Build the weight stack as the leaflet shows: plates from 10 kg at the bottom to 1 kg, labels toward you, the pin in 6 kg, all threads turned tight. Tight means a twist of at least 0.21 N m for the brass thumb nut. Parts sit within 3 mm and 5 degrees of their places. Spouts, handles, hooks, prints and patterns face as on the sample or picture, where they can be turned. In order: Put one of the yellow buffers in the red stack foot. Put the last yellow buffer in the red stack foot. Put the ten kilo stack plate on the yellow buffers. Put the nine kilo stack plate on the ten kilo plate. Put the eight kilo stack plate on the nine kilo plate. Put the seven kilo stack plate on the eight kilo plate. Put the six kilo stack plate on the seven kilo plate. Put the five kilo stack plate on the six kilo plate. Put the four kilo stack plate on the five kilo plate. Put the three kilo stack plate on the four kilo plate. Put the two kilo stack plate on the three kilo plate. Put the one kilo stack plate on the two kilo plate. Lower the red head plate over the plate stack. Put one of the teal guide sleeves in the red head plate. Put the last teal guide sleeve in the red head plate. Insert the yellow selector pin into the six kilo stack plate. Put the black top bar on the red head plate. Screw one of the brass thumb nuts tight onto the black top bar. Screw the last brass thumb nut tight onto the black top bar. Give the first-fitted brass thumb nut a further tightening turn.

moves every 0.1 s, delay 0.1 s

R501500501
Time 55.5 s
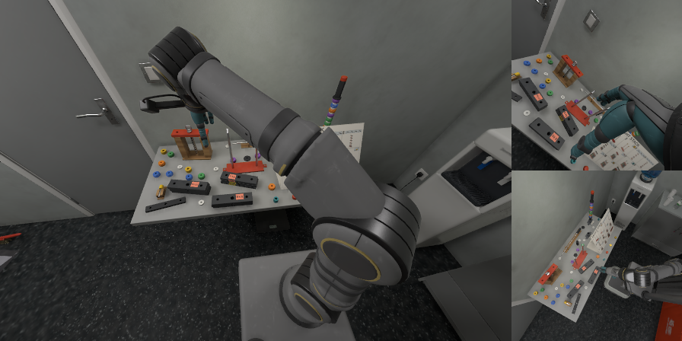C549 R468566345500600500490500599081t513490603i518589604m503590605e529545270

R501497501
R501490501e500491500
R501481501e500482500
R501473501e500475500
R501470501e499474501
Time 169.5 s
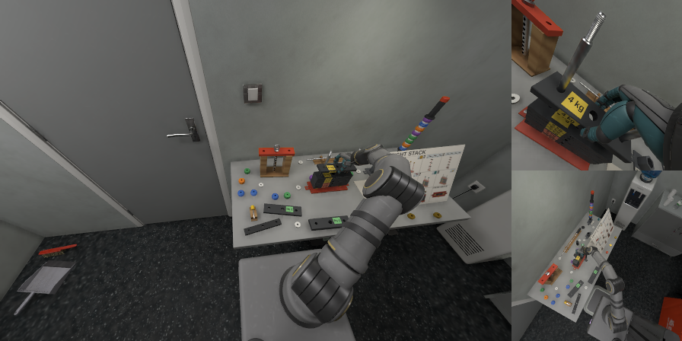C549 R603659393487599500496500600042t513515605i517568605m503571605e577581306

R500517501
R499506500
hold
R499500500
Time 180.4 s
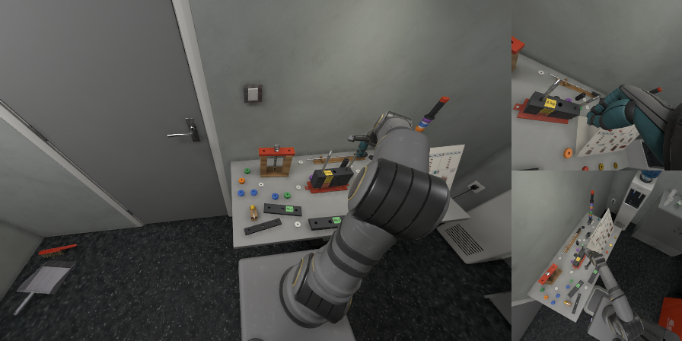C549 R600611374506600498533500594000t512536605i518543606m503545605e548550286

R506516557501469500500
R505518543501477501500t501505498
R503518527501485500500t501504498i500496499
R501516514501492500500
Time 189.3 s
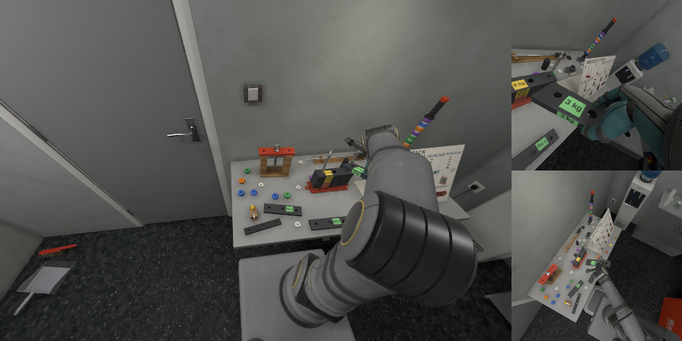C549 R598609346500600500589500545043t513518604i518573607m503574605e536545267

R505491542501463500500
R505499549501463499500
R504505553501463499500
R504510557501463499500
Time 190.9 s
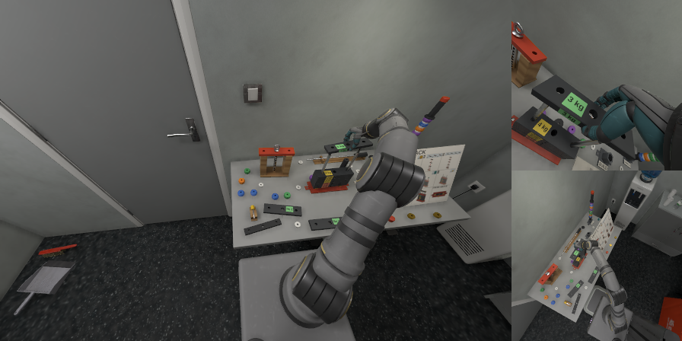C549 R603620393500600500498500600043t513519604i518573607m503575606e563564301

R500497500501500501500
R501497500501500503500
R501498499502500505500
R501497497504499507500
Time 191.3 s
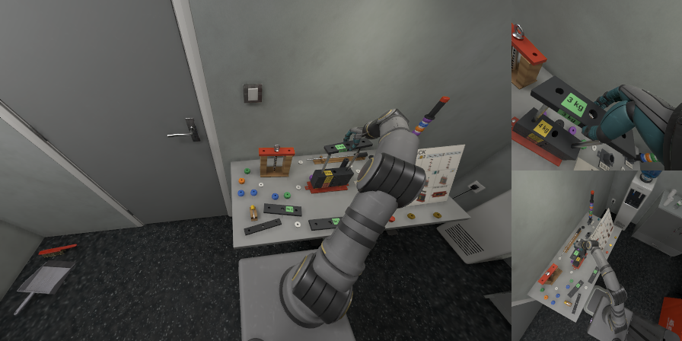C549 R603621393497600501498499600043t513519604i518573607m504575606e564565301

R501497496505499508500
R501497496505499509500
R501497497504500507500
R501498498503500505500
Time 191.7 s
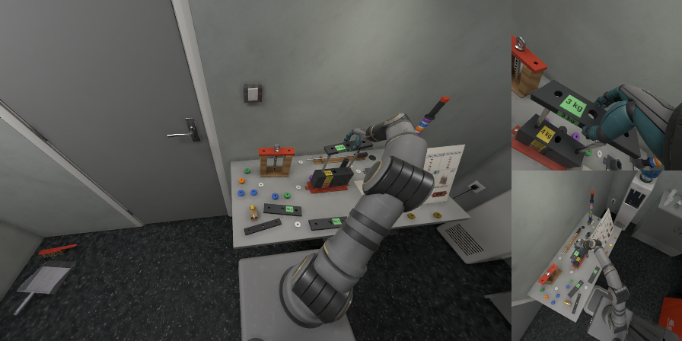C549 R603621392487599507498493600043t513519604i518573607m503574606e567565299

R500502499
R500508499
R500513499
R500514499
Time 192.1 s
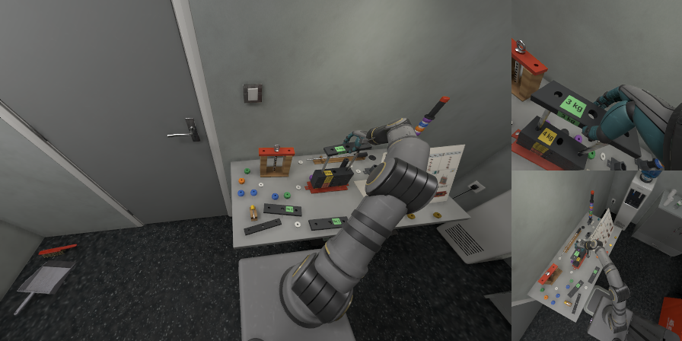C549 R603624392484598508498491600043t512519604i518573607m503574606e569566299

R500514499
R499514499
R499509500
hold
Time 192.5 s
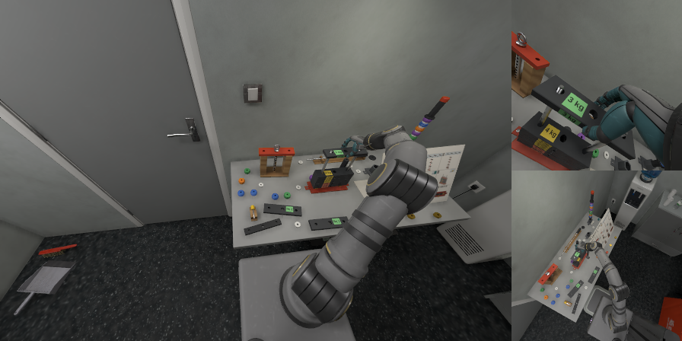C549 R603630392484598508498491600043t512519604i518573607m503575606e569567300

hold
Rt503529490m500482496
hold
R501496499500500501500
R501497499501500504500
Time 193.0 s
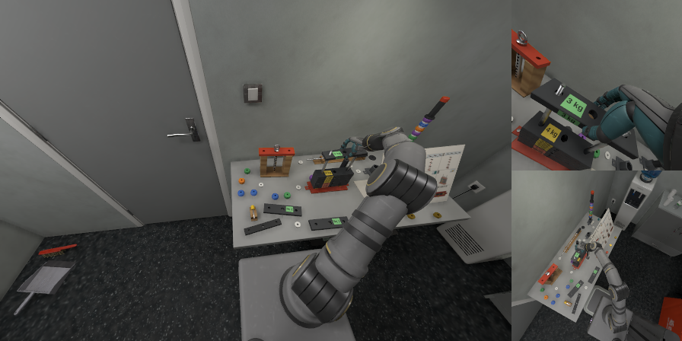C549 R603631392484598508498491600043t512518604i518573607m503574606e570568300

R502500500501500507500
R501512500501500506500
R501526499
R500543499
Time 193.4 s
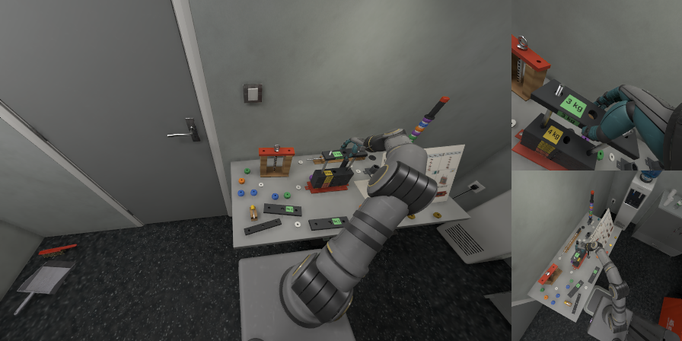C549 R603634392478597509498491600043t512518604i518573607m503574606e573571301

R500554500
R500556501
R500550501
R500536501500501500500
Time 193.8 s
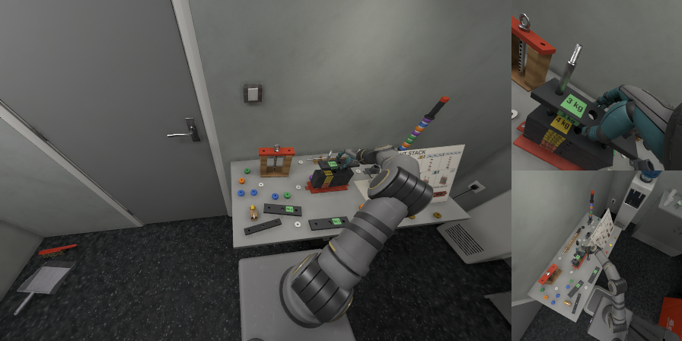C549 R603653392477597509498491600043t512518604i518573607m503574606e578579303

R500523501
R500510501t503531489
hold
R500501500500500500500
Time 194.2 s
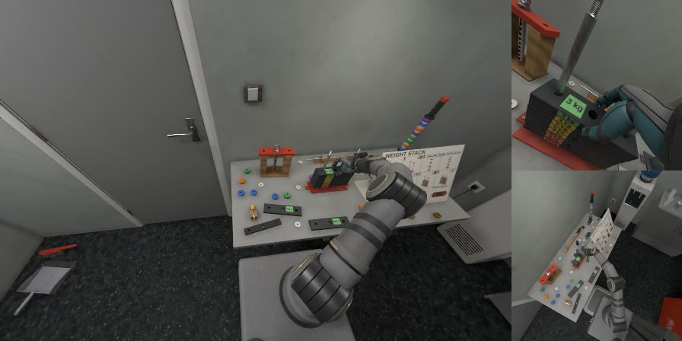C549 R603661392477597509499491600043t512518604i518572607m503574605e579582304

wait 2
R500502500t503524493i500490500m500487497
Rt501508498i500496500m500495499
R500501500t500499500i500501500m500501500
R500498500t500498500m500501500
R501487498t500498500i500501500m500501500
R500475494500502500500t500499500i500502500m500502500
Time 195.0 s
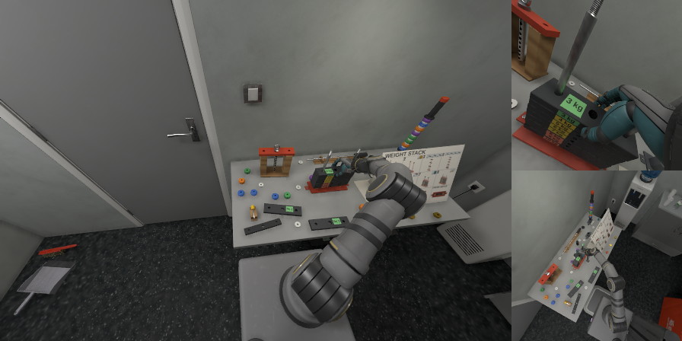C549 R603661392477597509499491600047t512515604i518574607m503576605e579582304

R494465481499507498500t500494500i500506500m500505500
R485462467498512496500t500484500i500509499m500509500
R477462456496516494500t500484500i500509498m500506500
R472464453495518494500i500507498m500502500
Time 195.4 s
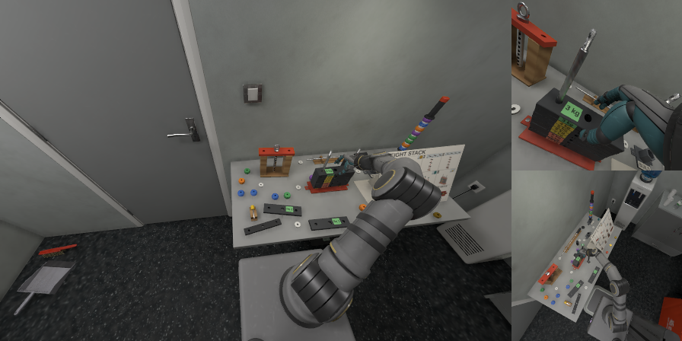C549 R600649384481598510508492599065t512505604i518583606m503583606e571565295

R465468455495518494500m500498500
R456475461495517494500i500504499
R446487475495513495500i500501500
R440499489496509496500i500499500
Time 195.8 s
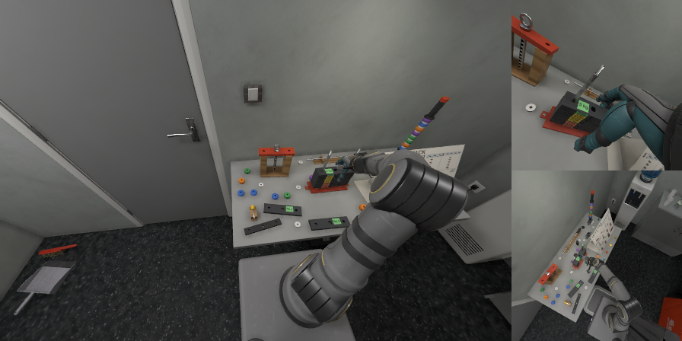C549 R587638369491599507530496595075t512498604i518588605m503582605e550549283

R439512500i500497501
R440522505498501498500i500497500
R444532503498499498500i500498500
R447539499498497498500i500499499
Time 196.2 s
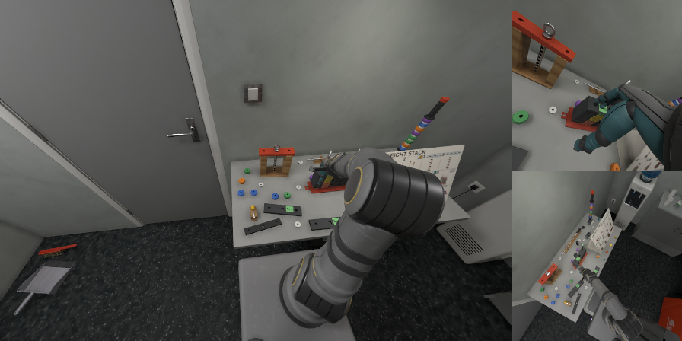C549 R566643369495600504535498594072t512498604i518583606m503582606e541548285

R453544492498496499500i500502499
R458548487499495498500i500503498
R463550482499494498500i500504498
R466552479499494498500i500504498
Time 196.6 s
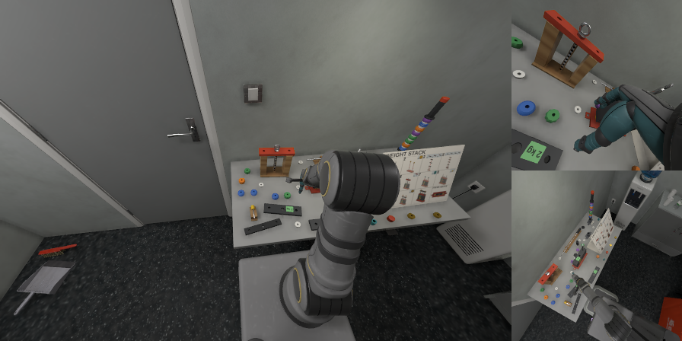C549 R551657367497600502531499595071t512498604i518580607m503582606e536550291

R469553477498494499500i500504498
R471552477498494499500i500503498
R477549482499495499500i500503498
R485543488i500503498
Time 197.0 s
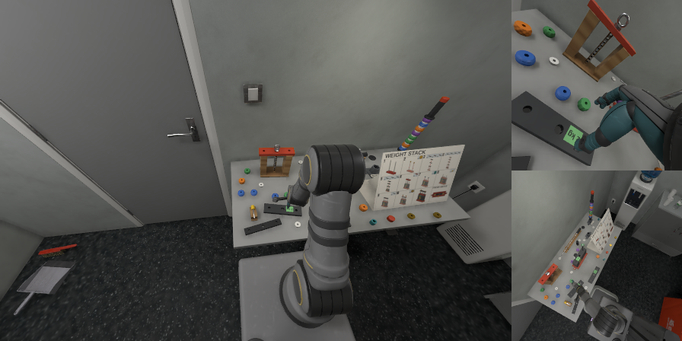C549 R538679358499600500523500597071t512497604i517580607m503582606e532560307

R493528494i500504498
R497513498500499500500
Ri501504498
hold
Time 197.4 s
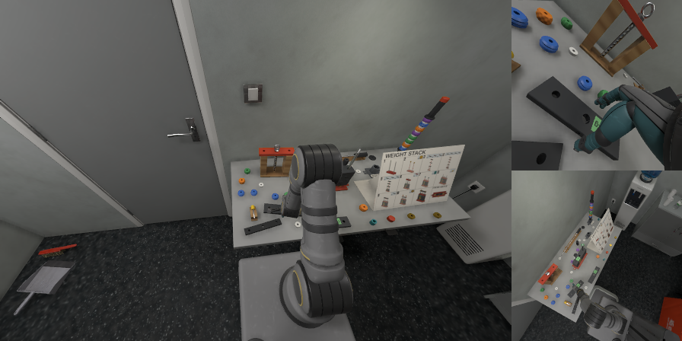C549 R535688355500600500521500598071t512497604i517580607m503582606e531565312

hold
R501506500t500504501i500505499m500498500
R501512500t500507501i500503499m500496500
R501514500t500506500i500502499m500496500
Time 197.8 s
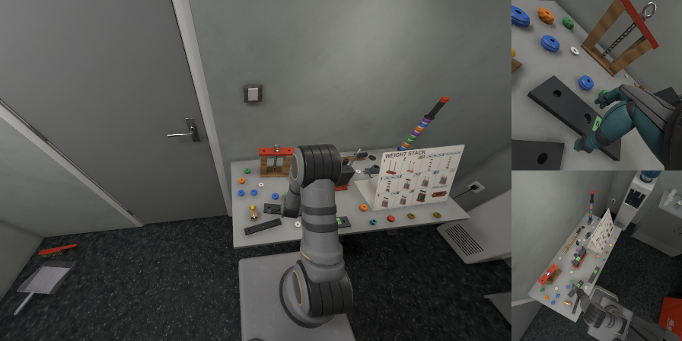C549 R535690355500600500520500598068t512501605i518582606m503580605e531567314

R501511501i500501499m500495500
Rt500503500m500495500
Rt500504500m500495500
R500500500t500504500i500508498m500495500
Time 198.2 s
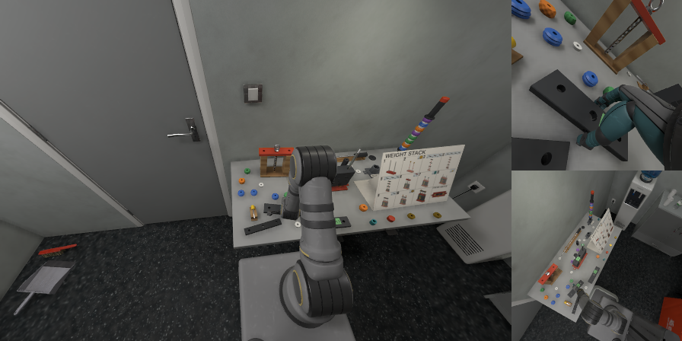C549 R535693356500600500520500598059t512506605i518580607m503574606e531569316

Rt500504500m500495500
Rt500504500m500500499
Rt500504500m500501500
Rt500504500
Rt500503500
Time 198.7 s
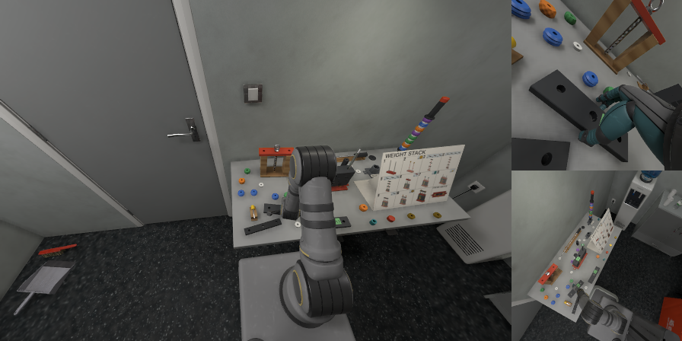C549 R535693355500600500520500598056t513512605i518587605m503574606e531569316

Rt500503500
Rt500499500
Rt501511498i500491502m500495499
Rt502525494i499482503m500490498
Rt503533490i499476503m500487498
Rm501486497
R501498500t502529490i500485500m501479496
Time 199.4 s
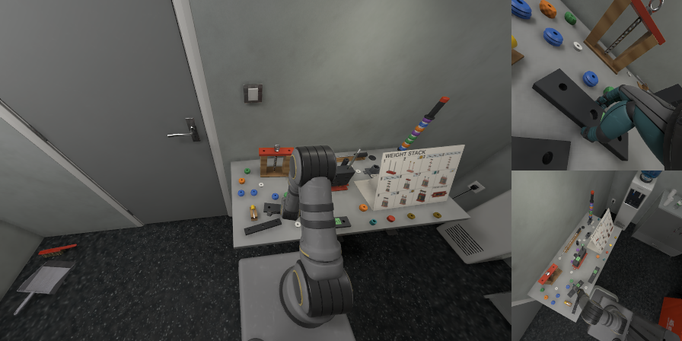C549 R535693356500600501520499598044t514519604i517575608m503575605e531569316

R501495500t502529489i500485499
R501491500
R501484500
R501473501
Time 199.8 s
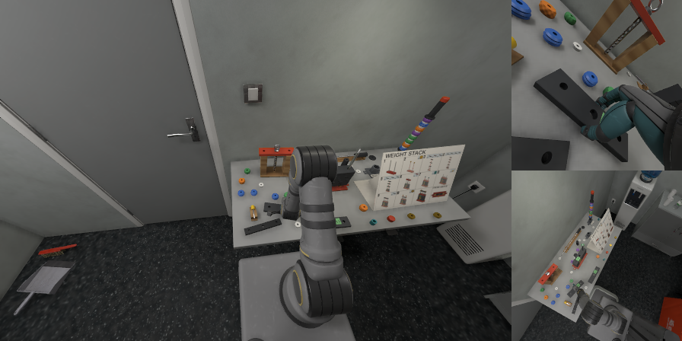C549 R535692355500600500520500598043t514518604i517573607m503574605e532568315

R502461501500499500500
R505445502500498500500
R509434503500496500500t500530489i500487500
R511429504500495499500
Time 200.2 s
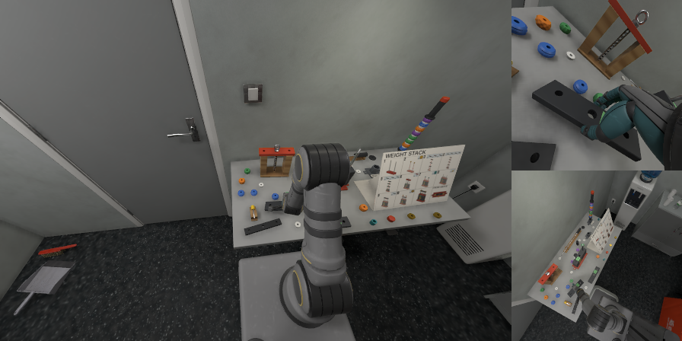C549 R536680355500600500519500598043t514518604i517573607m503574606e532559305

R511432503499495499500
R507452502
R503475501500498501500
hold
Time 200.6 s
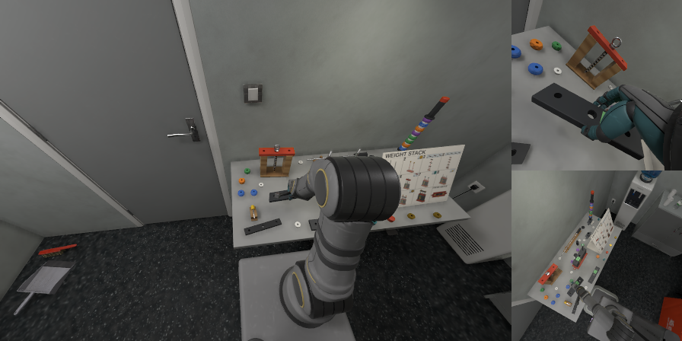C549 R539657357501600499514501599043t513518604i518574607m503574606e534548283

hold
hold
R502490501500500499500
R504482502500499499500
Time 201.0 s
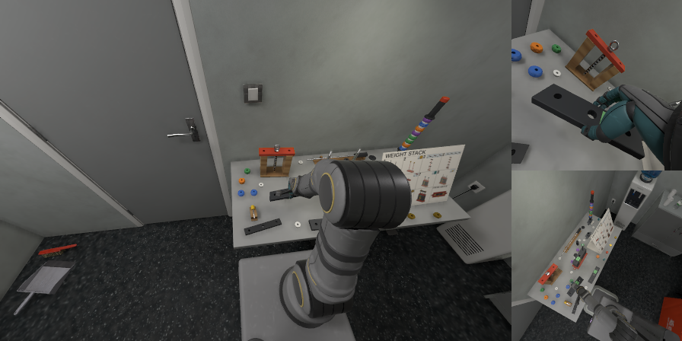C549 R539657357500600499513501599043t513518604i518574607m503574606e534547283

R504476502
R505477502500498500500
R504477502500498500500
R504476502500498500500e507498484
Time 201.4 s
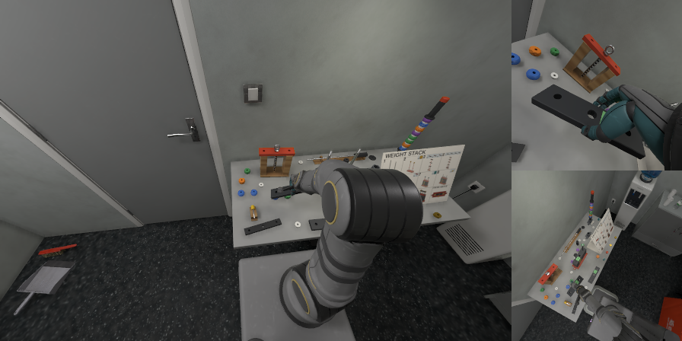C549 R540650357501600499511501599043t513518604i518574607m503574606e534546277

R504470502500498500500e520500477
R508464502500498499500e529506470
R510457503500498499500e532503471
R512452502500503499500e527504472
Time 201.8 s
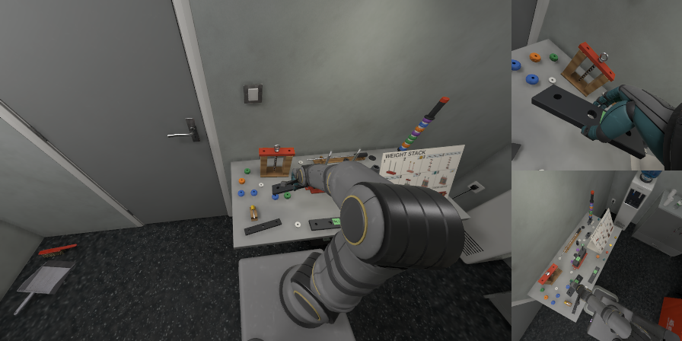C549 R542639358501600499508501600043t513518604i518574607m503574606e542545268

R512448499500509500500t500529489e520504471
R511457497500515500500e509503477
R510472495500520500500e499501485
R507489494501522500500e492500494
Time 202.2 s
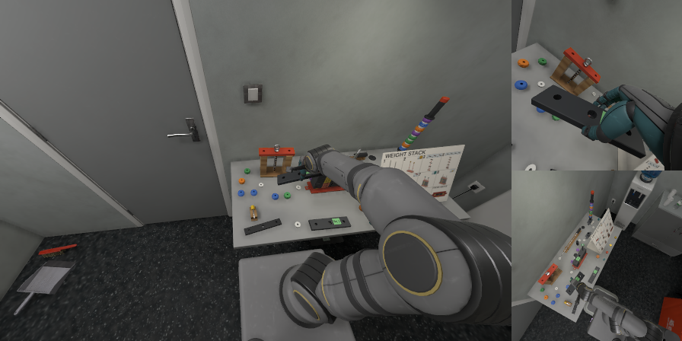C549 R546624357501600498520502598043t512518604i518574607m503574606e546546259

R505499493501524501500e490499498
R504506492501524501500e490499502
R503509492501524501500e490499505
R503511492501523501500e491499507
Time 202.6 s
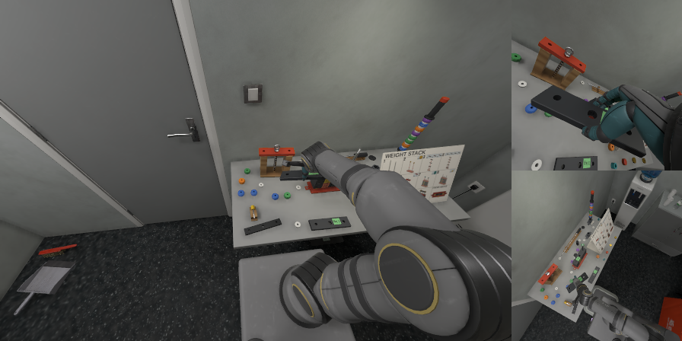C549 R548624355500600499548501588043t512519604i518574607m503574606e542546259

R502510492501523501500e492499508
R501507492501523500500e493499509
R500504492501524500500e493500509
R499500492501524500500
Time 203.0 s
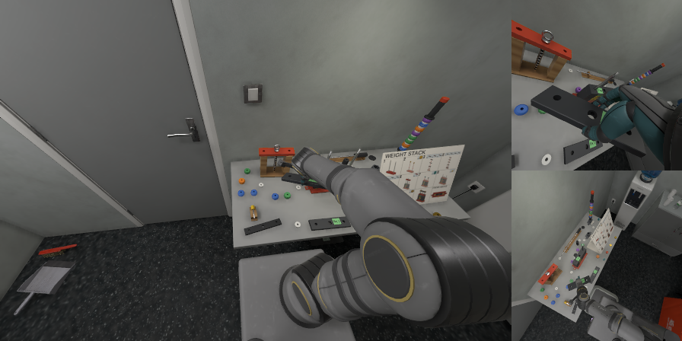C549 R548629352499600500571501570043t512519604i518574607m503574606e539545262

R499498492501524500500
R499494492501523500500
R498493492500523500500
R497490493500523500500
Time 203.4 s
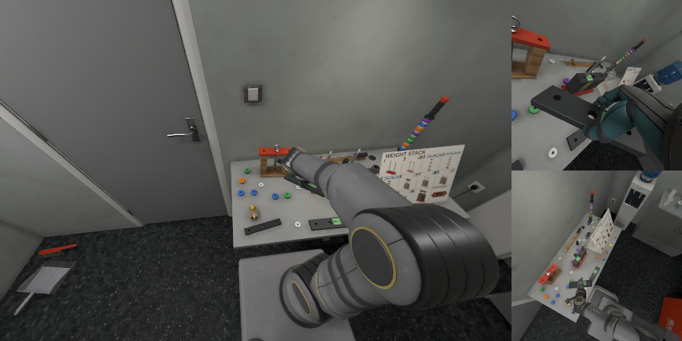C549 R548629349499600501587500549043t512519604i518574607m503574606e538545264

R496488493500524500500
R495485492500523499500
R495483492499523499500
R494481492499523499500
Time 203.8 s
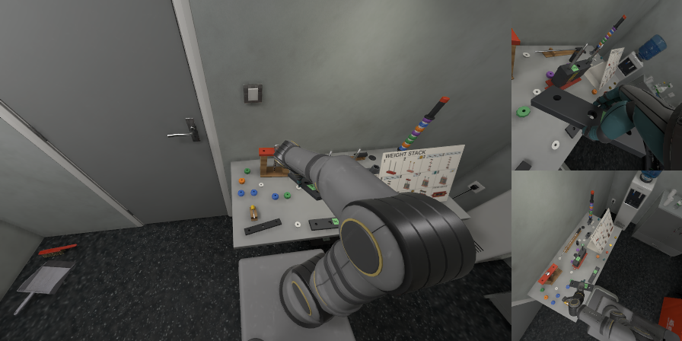C549 R546625346500600502598500518043t512519604i518574607m503574606e536545268

R494480493499523500500
R494478492499523500500t503529490i499487500
R494477492499522500500
R495481494499517500500
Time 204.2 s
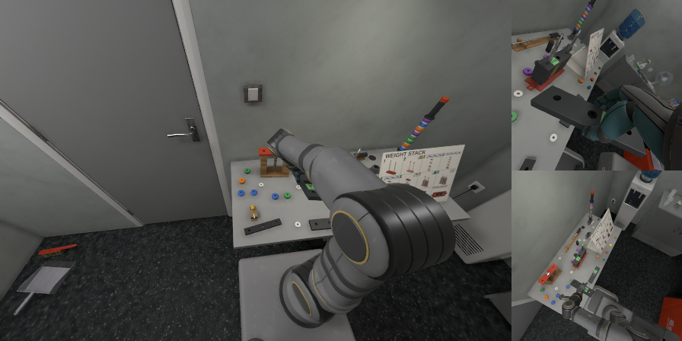C549 R544619343500600501600500493043t512519604i518574607m503574606e534545271

hold
hold
hold
hold
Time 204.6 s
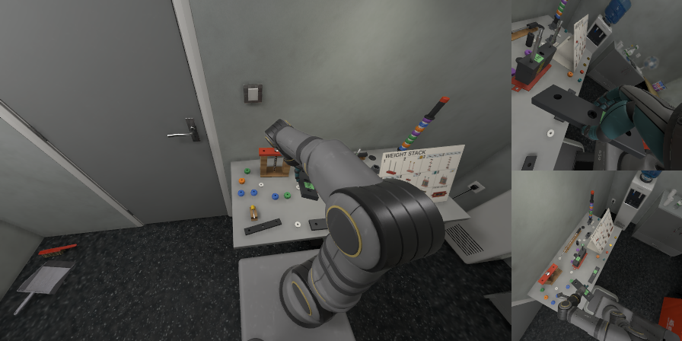C549 R543616342500600500597500478043t513518604i517574607m503574606e534545272

B505499500
B516496500
B530493500
B543490501
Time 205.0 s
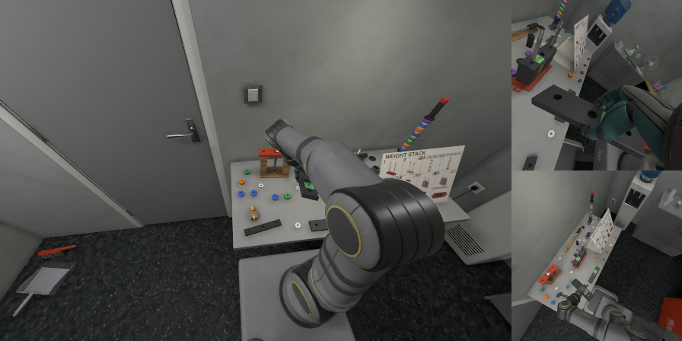C549 R543615342500600500597500478043t513518604i517574607m503574606e534545276

B552488501
B557487501
B557487501
B553488501
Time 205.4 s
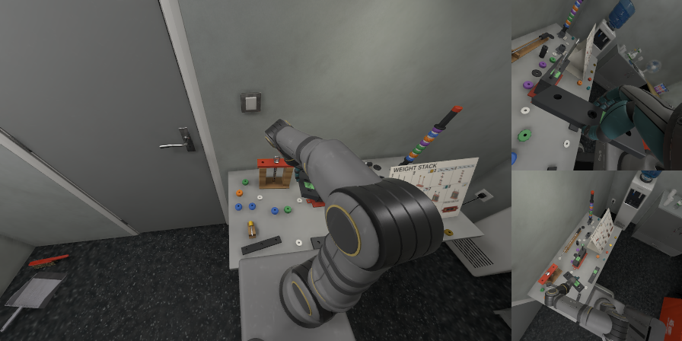C549 R543616342500600500598500478043t513518604i517574607m503574606e534545275

B545489500
Rt500529490 B535492500
B522495500
hold
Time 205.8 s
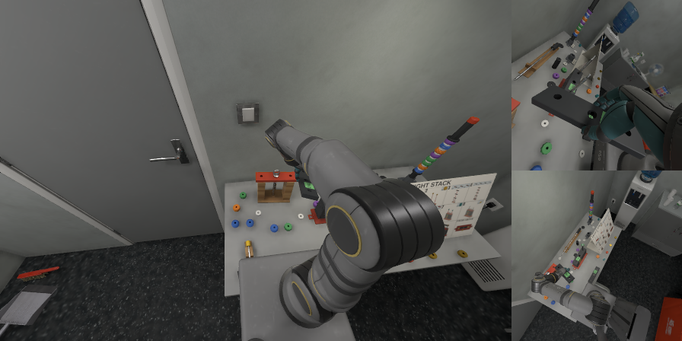C549 R543616341500600500598500478043t513518604i517574607m503574606e533545272

hold
R500496497
hold
hold
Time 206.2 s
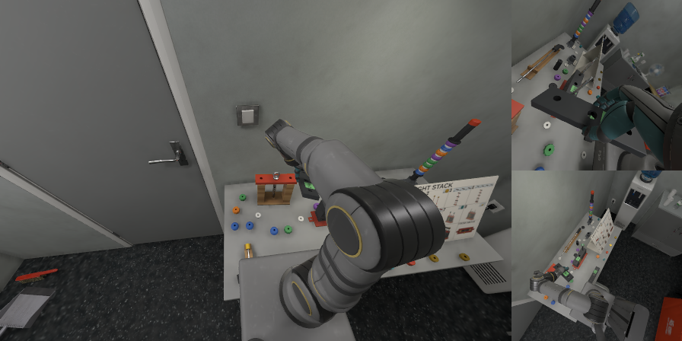C549 R543615342500600500598500478043t512518604i517573607m503574606e534545273

hold
hold
R511497501500507500500
R522497503500515500500
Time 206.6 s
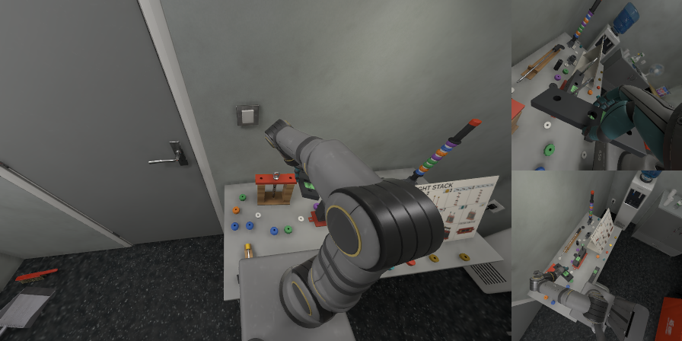C549 R543616342500600500597500478043t512518604i517573607m503574606e533545273

R530497505500521500500
R532497505500522500500
R533496505500522499500
R534496505500522499500t503529490i500488500
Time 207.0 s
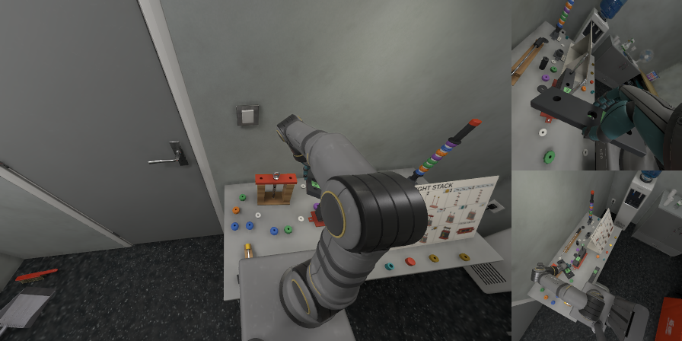C549 R553616343500600500589500454043t511518604i517573607m503574606e533546279

R536496505500522499500
R538496504500522500500
R539495503501522500500
R538495503501522500500
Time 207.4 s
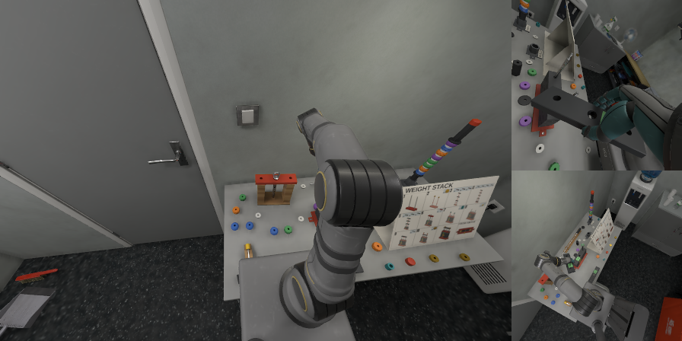C549 R564615345500600500575500434043t512518604i518573607m503574606e533548285

R535496502500522499500
R533497502500522499500
R530497502500522500500
R528497502500522500500
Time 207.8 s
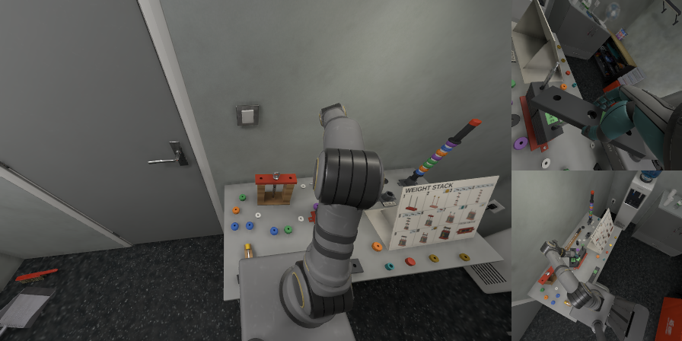C549 R579615345500600500551500414043t512518604i518573607m503574606e536553296

R527498502500522500500
R526498502500521500500
R526498502500522499500
R524499502500521499500
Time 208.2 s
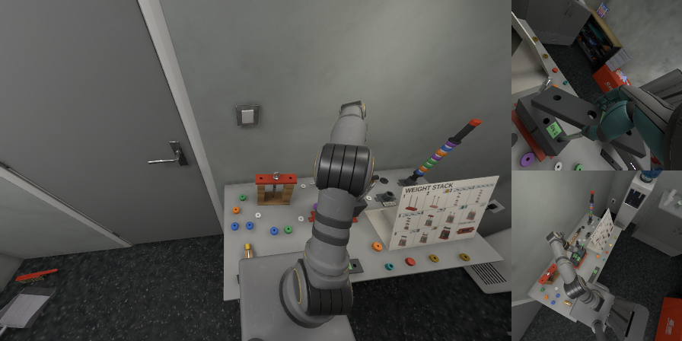C549 R587615346500600500528500404043t513518604i518573607m503574606e539557303

R520504501500518500500
R518509500500514500500
R514512499500509500500t509531487i500483495m501481496
R505514501500505500500t504518492i500482492m500486498
